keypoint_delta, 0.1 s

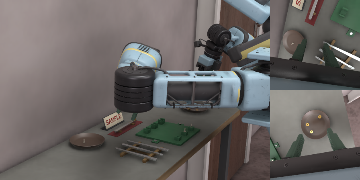R 276 452 1737, -24 95 17, 60 1 80, 60. L -14 464 1378, -25 94 24, 89 32 -31, 42. Base. Camera 570, 1 27 96, 100 -3 0

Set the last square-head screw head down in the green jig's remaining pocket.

R500500500 L452493488505505489483495498 B500500500
